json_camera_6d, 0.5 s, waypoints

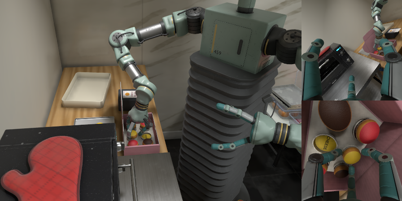R -86 153 1264, -28 82 50, -95 -18 -24, 56, tips 0 -36 146, 32 18 147, -32 18 147. L 214 61 795, -91 -19 38, 42 -45 78, 142, tips 0 82 147, 71 -41 147, -71 -41 147. Base. Camera 870, 3 -83 -55
{"right": {"position": [-0.086, 0.153, 1.264], "rotation": [0.106, 0.548, -0.830, -0.954, -0.180, -0.241], "gripper": 0.056, "thumb": [0.000, -0.036, 0.146], "index": [0.032, 0.018, 0.147], "middle": [-0.032, 0.018, 0.147]}, "left": {"position": [0.214, 0.061, 0.795], "rotation": [-0.021, -0.870, -0.493, 0.424, -0.455, 0.783], "gripper": 0.142, "thumb": [0.000, 0.082, 0.147], "index": [0.071, -0.041, 0.147], "middle": [-0.071, -0.041, 0.147]}, "base": [0.000, 0.000, 0.000]}

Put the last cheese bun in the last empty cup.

{"right": {"position": [-0.070, -0.034, 1.203], "rotation": [0.230, 0.605, -0.762, -0.962, 0.022, -0.273], "gripper": 0.057, "thumb": [0.000, -0.036, 0.147], "index": [0.032, 0.017, 0.147], "middle": [-0.031, 0.017, 0.147]}, "left": {"position": [0.214, 0.060, 0.795], "rotation": [-0.021, -0.870, -0.492, 0.424, -0.454, 0.784], "gripper": 0.142, "thumb": [0.000, 0.082, 0.147], "index": [0.071, -0.041, 0.147], "middle": [-0.071, -0.041, 0.147]}, "base": [0.000, 0.000, 0.000]}
